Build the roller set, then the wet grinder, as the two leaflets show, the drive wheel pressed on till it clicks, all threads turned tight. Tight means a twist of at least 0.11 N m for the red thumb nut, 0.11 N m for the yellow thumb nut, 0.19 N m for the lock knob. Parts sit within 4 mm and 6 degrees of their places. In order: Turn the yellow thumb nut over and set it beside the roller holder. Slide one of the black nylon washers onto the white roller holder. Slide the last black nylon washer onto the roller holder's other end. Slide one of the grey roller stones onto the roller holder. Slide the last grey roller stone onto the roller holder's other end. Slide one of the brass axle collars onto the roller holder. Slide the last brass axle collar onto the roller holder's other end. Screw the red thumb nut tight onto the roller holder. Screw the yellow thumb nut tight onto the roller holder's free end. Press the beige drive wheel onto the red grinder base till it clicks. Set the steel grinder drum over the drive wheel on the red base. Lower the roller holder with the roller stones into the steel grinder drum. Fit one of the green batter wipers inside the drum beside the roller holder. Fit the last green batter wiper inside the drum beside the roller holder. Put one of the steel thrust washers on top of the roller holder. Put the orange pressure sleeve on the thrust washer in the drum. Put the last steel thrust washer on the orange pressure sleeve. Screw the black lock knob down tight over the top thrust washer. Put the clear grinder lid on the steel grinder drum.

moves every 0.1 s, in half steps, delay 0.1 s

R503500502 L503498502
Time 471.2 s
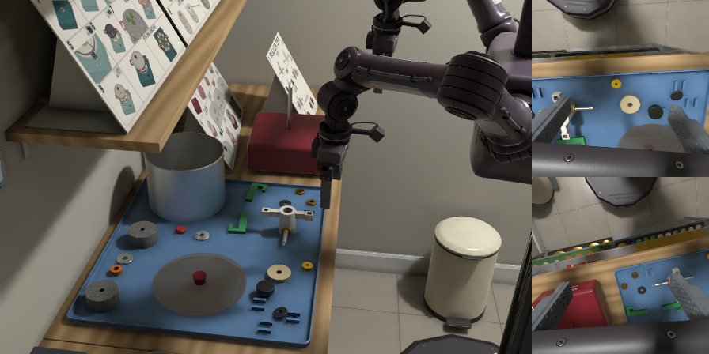C531 R571661622500600500472500404110e622593678 L535694548500600500472500404110e584606493

L503498500
L502498497
L502496494
L500494490502498501500
R504498501 L499494484503498502500
L498492479502498504500e515498489
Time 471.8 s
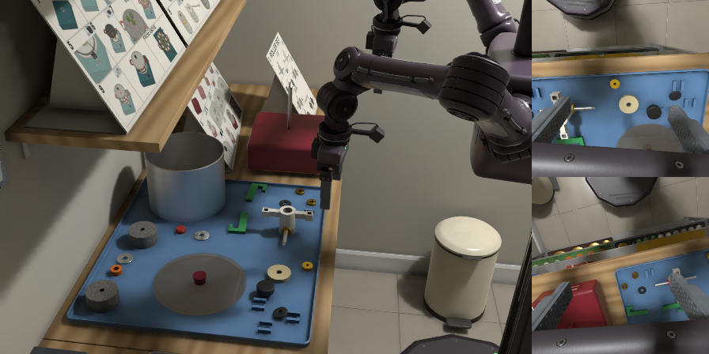C531 R571661622500600500472500404110e622593678 L535693547500600501472501404110e585607492

L499492474502498504500e518496488
L498492472503498502500e519502484
L498494469505498503500e519506480
L499494467505498503500e523508477
L500494466508500503500e525510476
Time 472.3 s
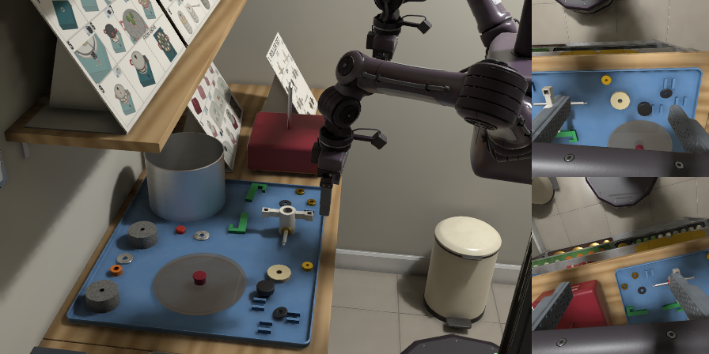C531 R571661622500600500472500404110e622593678 L534692539497600504474503403110e591608486

L503496465509500501500e527514473
L504498466508500503500e527518473
L508502469510500503500e528524471
L509506474513502502500e526528470
L511510478513504502500e524532470
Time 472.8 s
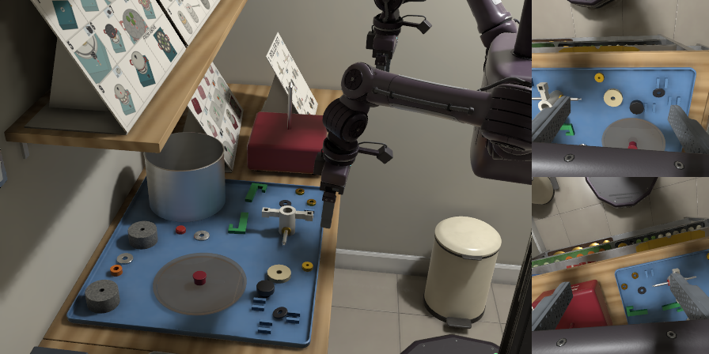C531 R571661622500600500472500404110e622593678 L534692529495599513474512404110e599613478

L512514484515506503500e523536472
L512516494515508503500
L513518502517512504500
L515522510518514503500
L515522520518516503500e504554481
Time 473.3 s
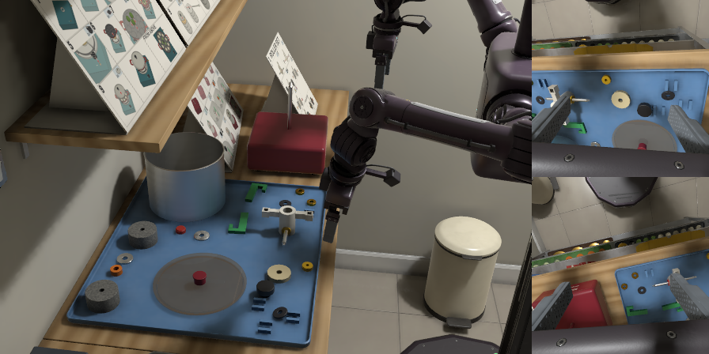C531 R571661622500600500472500404110e622593678 L536696526493596529466525409110e607625469

L515522530519520504500e496562485
L514524542519524504500e489562487
L516522550518526506500e483560493
L515520558519530508500e480558498
L515516565517534510500e472552502
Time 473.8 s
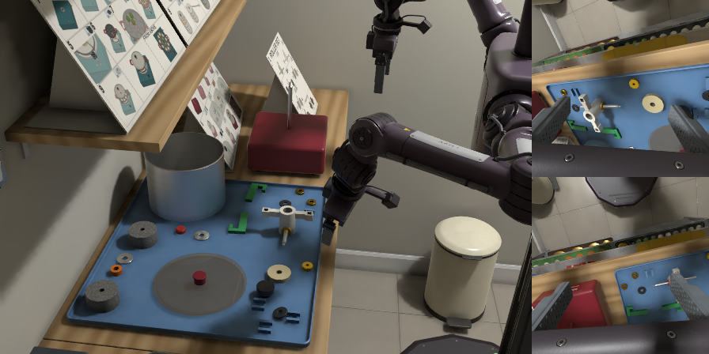C531 R571661622500600500472500404110e622593678 L539703535498588547448539424110e606640465

L518514572515536510500e461550509
L518510574514538512500e459550513
Re498500499 L521508574512540514500e456540518
L524504573510540514500e453530521
L526500577507546517500e444518527
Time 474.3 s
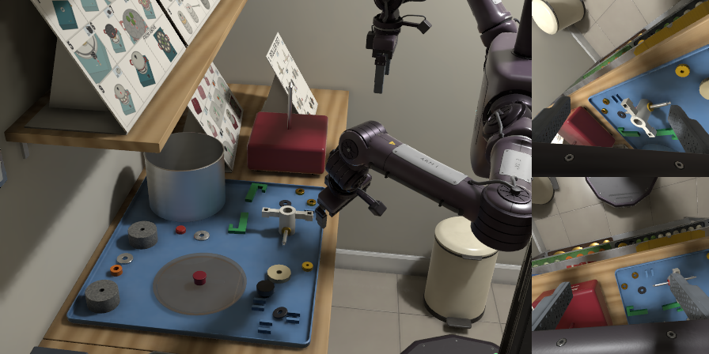C531 R571661622500600500472500404110e622593678 L543707554507581558422541452110e597652467

L526502570504546518500e444512531
L526502563504544518500e446506531
L527502556502542518500e451494531
L525500547498542520500e451482534
L524502539495542521500e451476534
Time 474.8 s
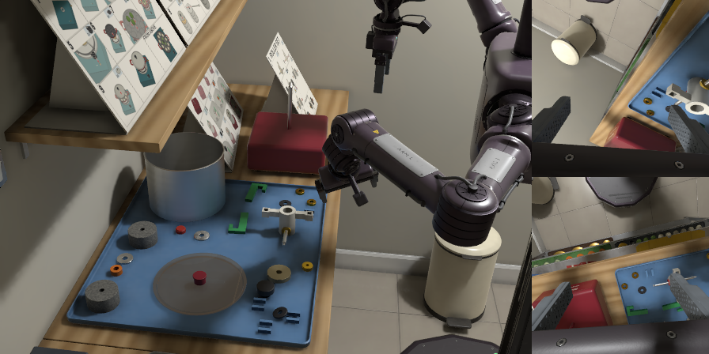C531 R571661622500600500472500404110e622593678 L549708573518581556404527492110e583654475

L522504531493542520500e456470538
L518504523492540519500e459468537
L514504515489536519500e464462536
L509506504488534521500e474454533
L504504498486532520500e477454533
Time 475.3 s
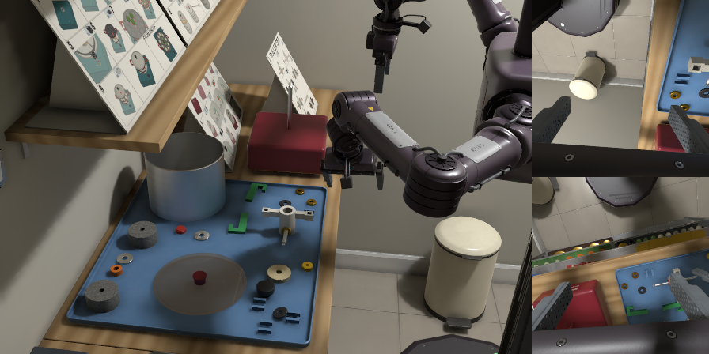C531 R571661622500600500472500404110e622593678 L554709580522588541405510529110e572646485

L500504493487530518500e482456532
L496504488486528517500e486452530
L494502484484526516500e489452529
L491500481484522516500e494452530
L488498479484520516500e498456523
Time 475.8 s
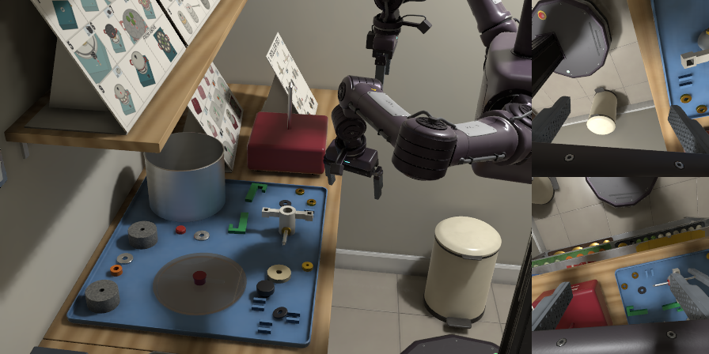C531 R571661622500600500472500404110e622593678 L553711577515596523416500555110e568633492

L487496476485518514500e501460520
L487496476486516512500e502464518
L487496476487512511500e504466518
L489494477489510509500e506468516
L490492480490510507500e505472513
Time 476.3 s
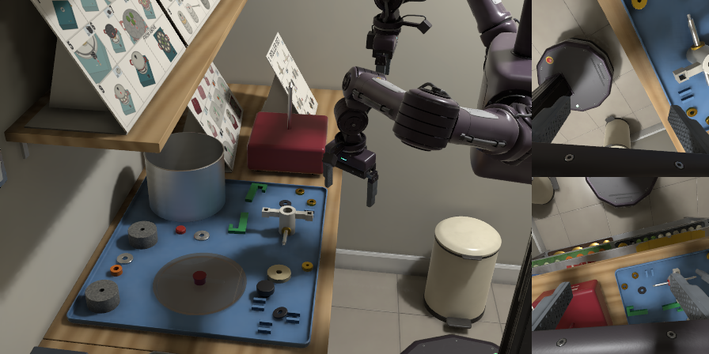C531 R571661622500600500472500404110e623593678 L549711571507599509426499567110e568622497

L492494484493508507500e504478512
L494496488494504505500e503484510
L495496489495504504500e500490510
L497496493496502502500e500492507
hold
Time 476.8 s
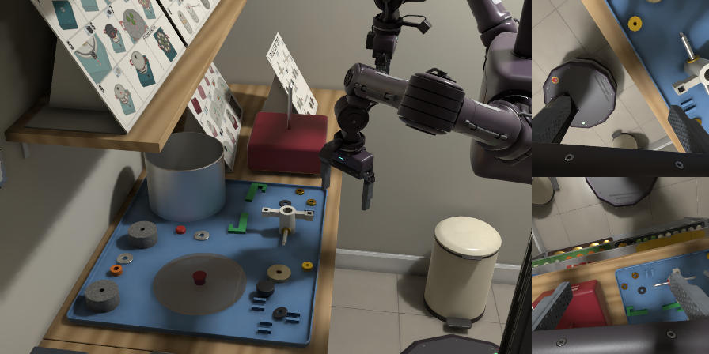C531 R571661622500600500472500404110e622593678 L546709566501600501431500572110e570617499

hold
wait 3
L506496502
hold
hold
hold
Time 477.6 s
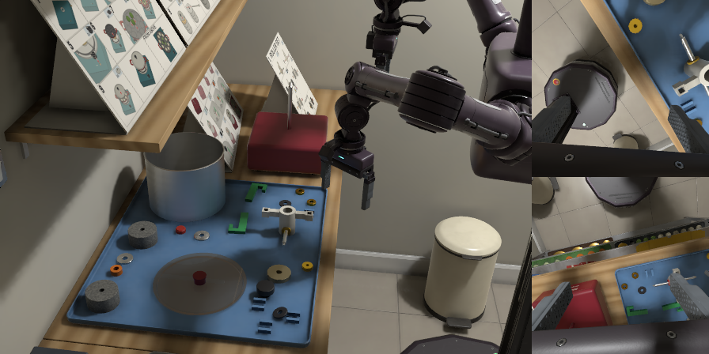C531 R571661622500600500472500404110e622593678 L546709566500600500431500572110e570616500

L495510497500508500500
L487524491500518500460
L473544483499532502460
L457562477500546503460e479538502
L448578470500558500500e472562495
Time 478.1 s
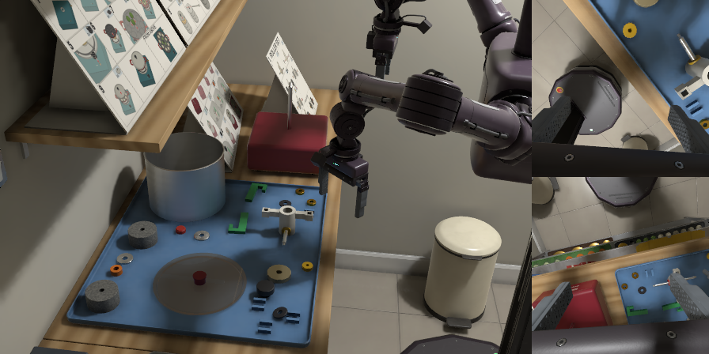C531 R571661622500600500472500404110e622593678 L544713565500600500438500579110e569618500

L441586465500564500460e471576492
L446582466502560501460e478568497
L454570472500552503464e483552503
L467548481500538503500e487534508
L483528490499522502500e491522506
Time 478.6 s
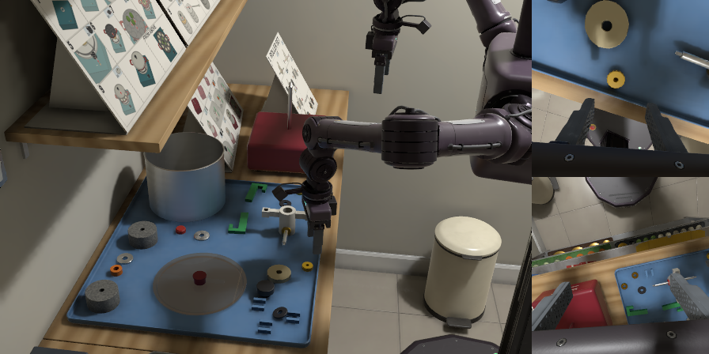C531 R571661622500600500472500404110e623593678 L527737555501600500492500600050e563635498

L493510495499510502500e494514505
hold
hold
hold
L503506502
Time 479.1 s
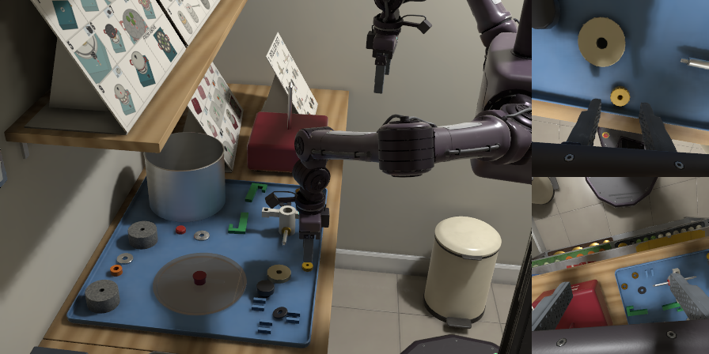C531 R571661622500600500472500404110e623593678 L525741553500600499503501600043e562638498

L504514501
L504526501e494524501
L504536501502500501500e494532501
L506538499e494528505
L502530501
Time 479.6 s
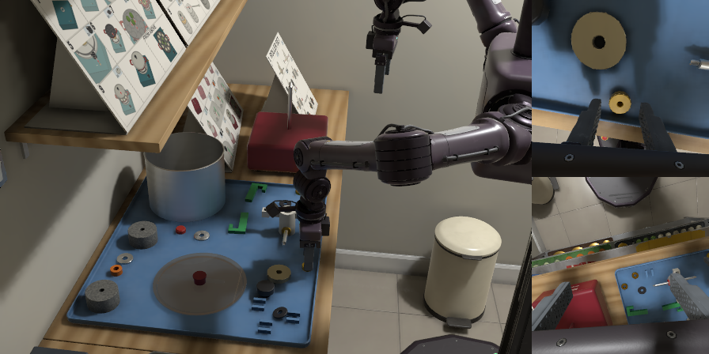C531 R571661622500600500472500404110e623593678 L525748553500600500503500600043e561642498

L503518502
L503508502
hold
hold
L503498500500500500460
L503498500500500500460
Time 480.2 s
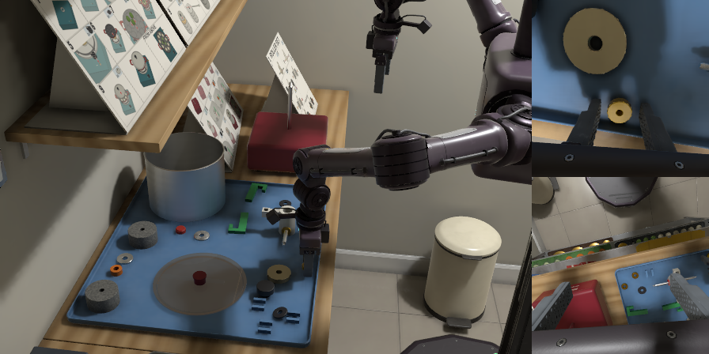C531 R571661622500600500472500404110e623593678 L525752553500600500503500600043e560645499

L502498501500500500460
hold
L503498502500500500467
hold
hold
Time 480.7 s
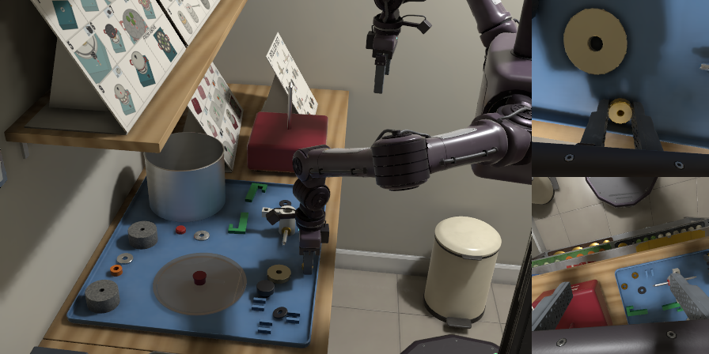C531 R571661622500600500472500404110e623593678 L525752553500600500503500600025e560645499

L503498500
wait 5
R498504503493496503500 L503486502
R490510503487490505460e506512526 L503472507503498500500
R481520506475480507460e514522546 L508450520514494498500
R473528507465470512460e512546573 L514434535526492494500
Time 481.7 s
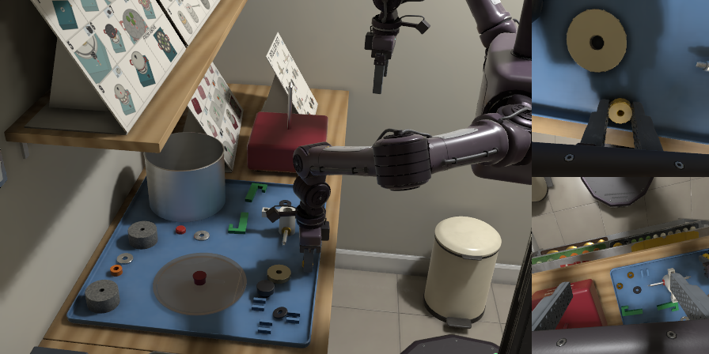C531 R570662622499600495475495403110e623595681 L525749554500600501502499600025e561644498

R464534509456462518500e512570587 L518430554540488489500
R459536510451460524460e516582588 L522436569550484484500
R456536510452462530460 L523442578558482480500
R456536510452462532470 L525444582562482478500
R456534510452464537500 L526444580562484475500
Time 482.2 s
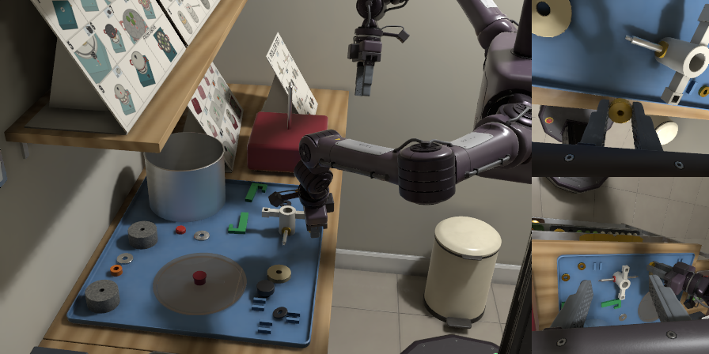C531 R560671624492591459508459409063e628613703 L529733567507593535490466593025e570645486

R457532511452468540500 L525440579563486474500
R462528512458474539500 L525438579562486471500
R469522510466480534500 L524438576561488470500
R478514507476486527500e500536510 L524438573561490470500
R488510504486492517500e496518502 L523436571562492468500
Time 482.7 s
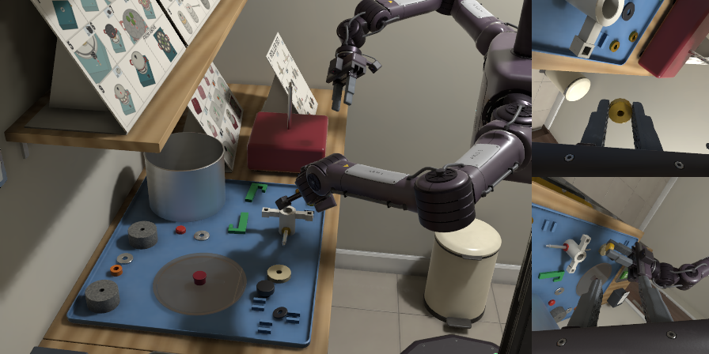C531 R548680627484560421551437442040e632634714 L535717589517555582464426557025e577654479

R496504502493496507500e494506498 L525436569562494468500
R500500500 L525436569560496467500
L523434568562500465500e472572546
L522436565560502467500
L521442557555504471500
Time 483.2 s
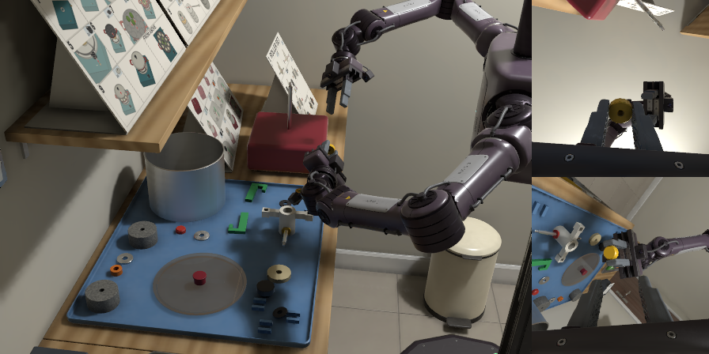C531 R545682627483550415561437451040e633636715 L540699608520496598439421509025e573668485

L518450547546504474500
L514462532533502482500
L510476517521502488500
L507488507
L503498502503500500500
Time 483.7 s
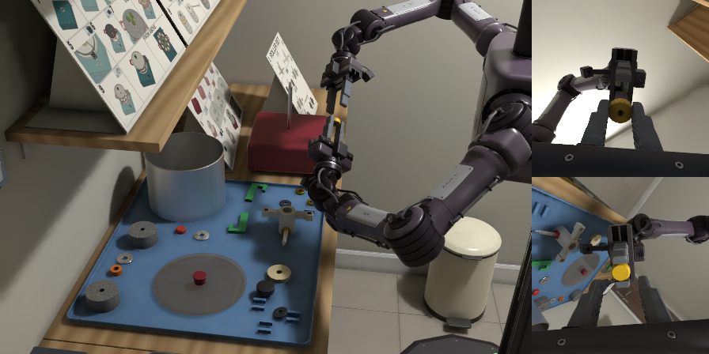C531 R545682628483550415560437451040e633636715 L544685621517451586422440481025e571686498

hold
L501500498
hold
hold
R504498498 L501498498
R507498497
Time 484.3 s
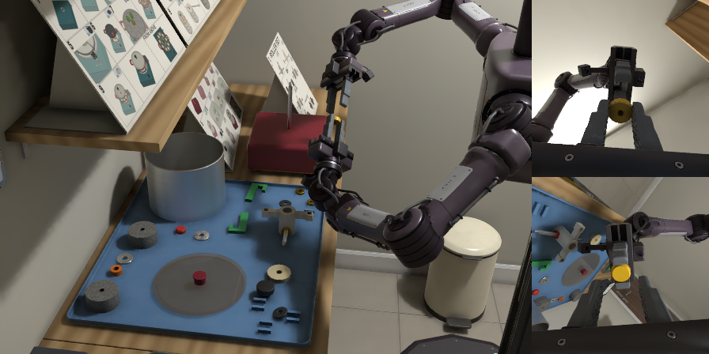C531 R545682628483550415560437451040e633636715 L544685622517450585422440481025e571687499

L502498497
hold
R501498498
hold
hold
R502502494
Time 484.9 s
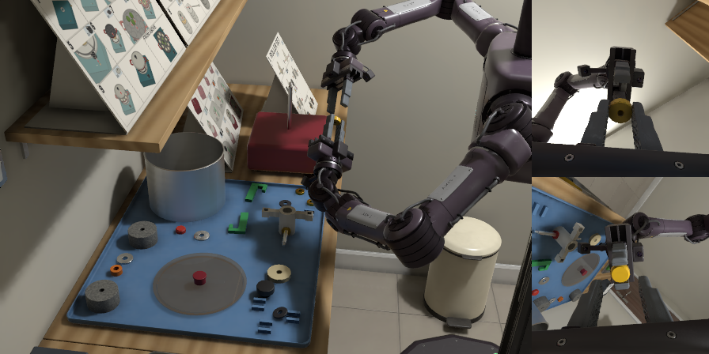C531 R545681627483550415560437451040e633636715 L544685621517450585422440481025e571687499

R499506487
R497508480
R497510476
R497512476
R498510479499502502500
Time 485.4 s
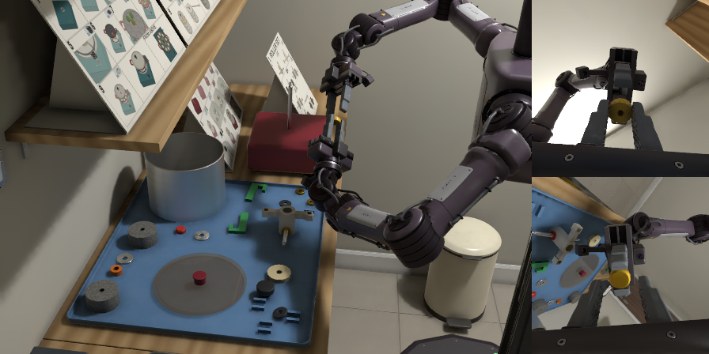C531 R544684623483550415560437451040e630637714 L544685621517450585422440481025e571687499

R498508482
R499506484
R501506488
hold
R502500497
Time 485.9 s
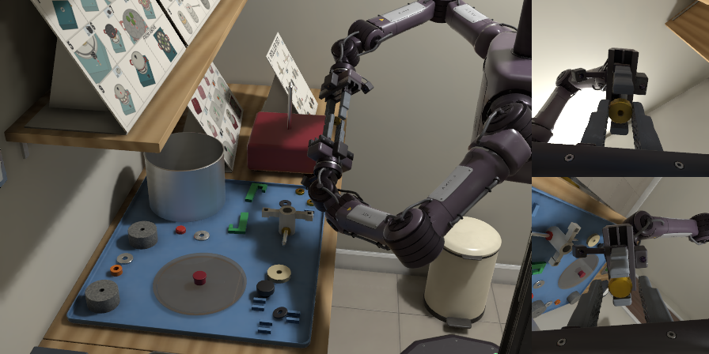C531 R544686619482549415560437451040e627638713 L544685621517450585422440481025e571687499

R501498498500500500460
hold
hold
hold
hold
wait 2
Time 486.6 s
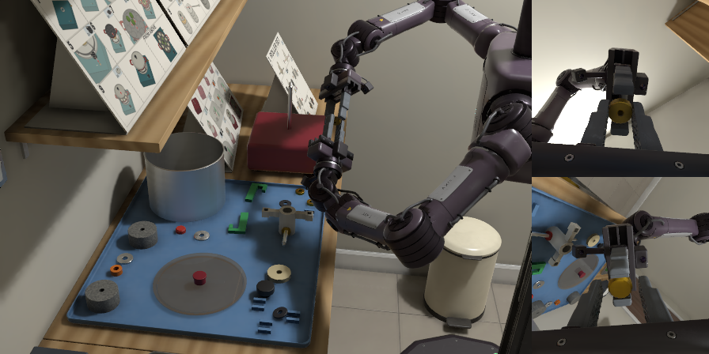C531 R543686619482549415560437451039e627638713 L544685621517450585422440481025e571687499

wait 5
L503498500500500500518
hold
hold
hold
hold
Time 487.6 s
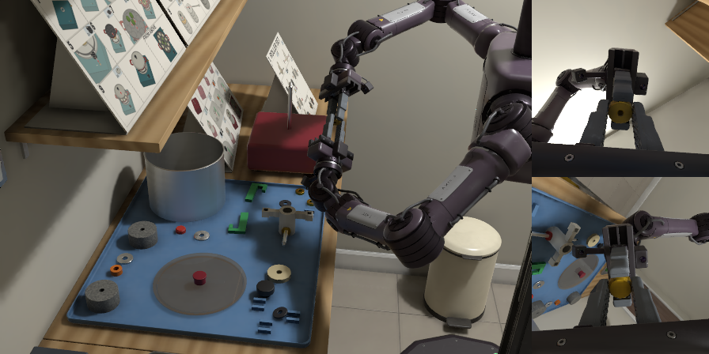C531 R543686619483549415560437451025e627638713 L544685621517450585422440481026e571687498

hold
L501500498
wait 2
L503498500
hold
L502500494
L500506486
L495516472
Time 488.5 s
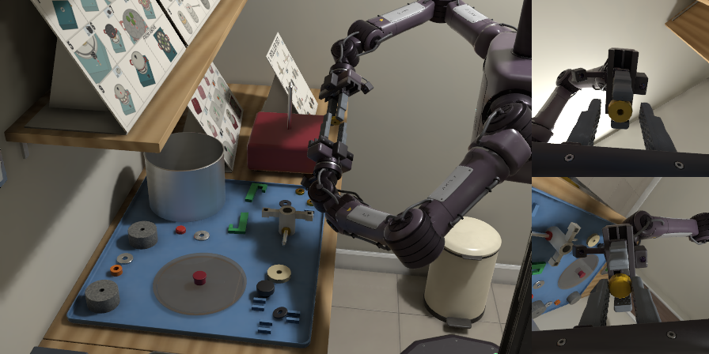C531 R543686619483549415560437451025e627638713 L544686621517450585422440481043e571687498

L493524458
R504498501 L494524457
R504496505 L496518465
R505492511 L503506478
R506488516 L515496489
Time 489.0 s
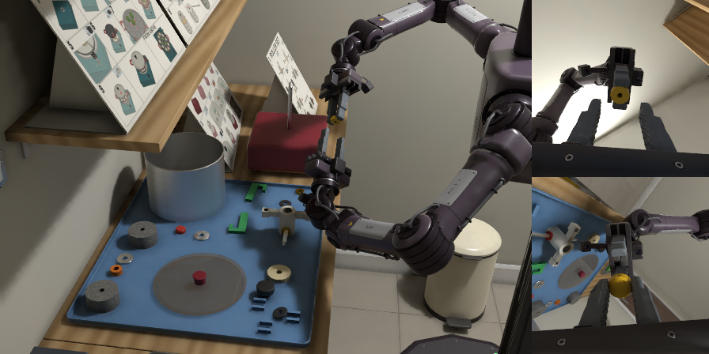C531 R544686619482549415560437451025e627638713 L542691611517450585422440481043e575688494

R507488517 L533484492
R507492515 L552472485
R505494506 L564466479e513468465
L567466479e514466466
L557470482e514474473
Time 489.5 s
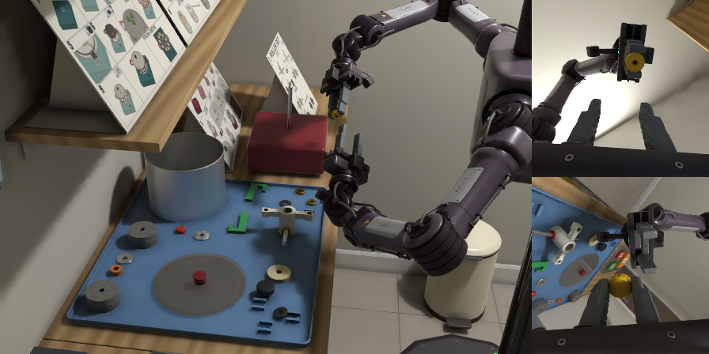C531 R545684623482549415560437451025e630638714 L554685607517450585422440481043e578682487

L538480488
L521490495
L508494499
hold
hold
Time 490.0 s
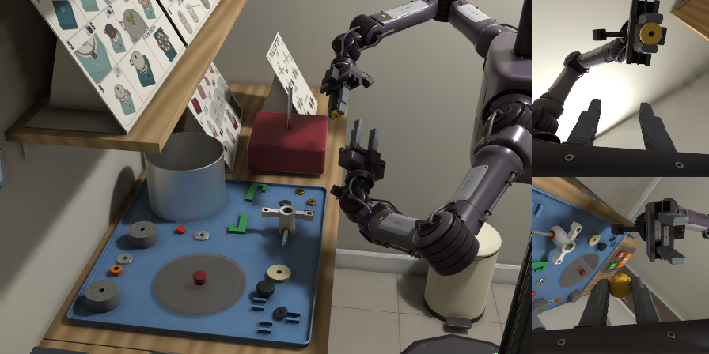C531 R544684623483549415560437451025e630638714 L561681605517450585422440481043e581678482

R503498500
B502503499
B509510497
B519520495
B528530493
L491504491501500498500 B535537490
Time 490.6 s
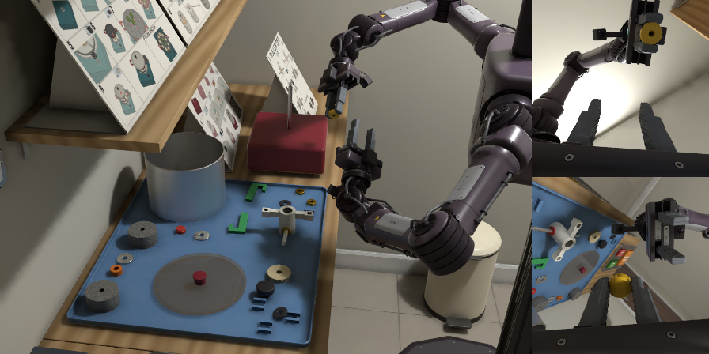C531 R541683622481549415560437451025e626638711 L558681604518451585422440482043e575678480

L496502492 B539541489
B540543489
B539541489
L509496501 B535537490
B528530492
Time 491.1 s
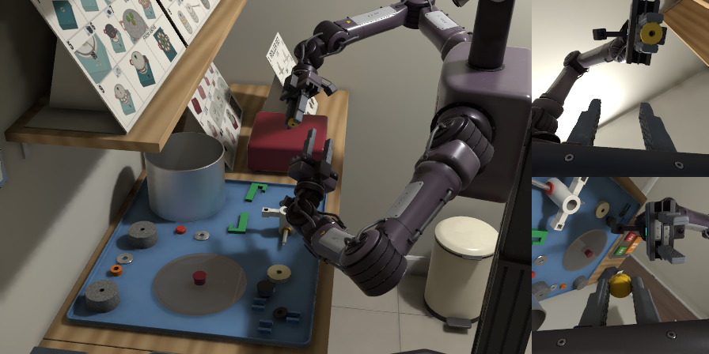C531 R514684610478549416558437448025e605638697 L530682591521450584421441484043e544678468

B520521494
B510511497
hold
hold
hold
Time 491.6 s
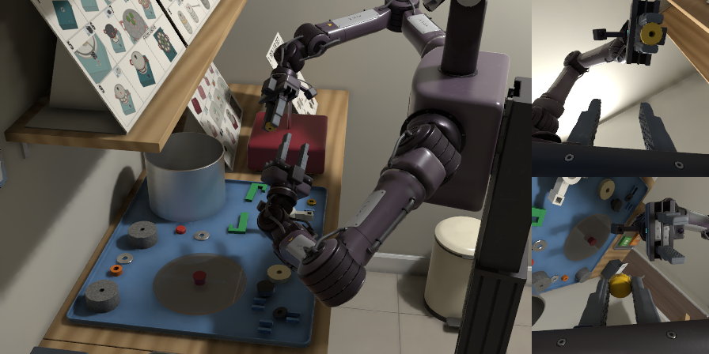C531 R503684606477549416557437447025e596638691 L518682587523450584421441486043e530678463

hold
hold
hold
hold
hold
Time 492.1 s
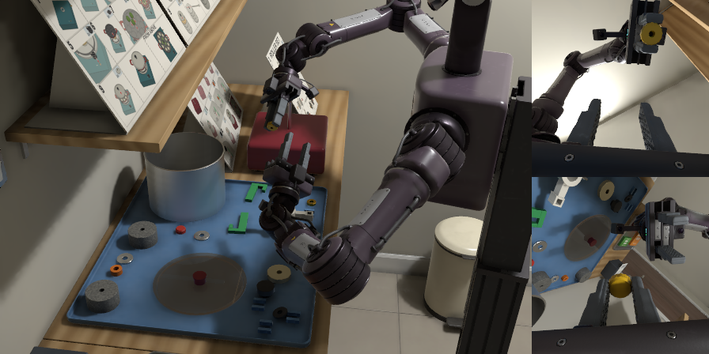C531 R503684607477549416557437447025e595638691 L519682587522450584421441486043e531678463

hold
hold
R500512500506500499500
R499528502513500495500
R497552505525500493500
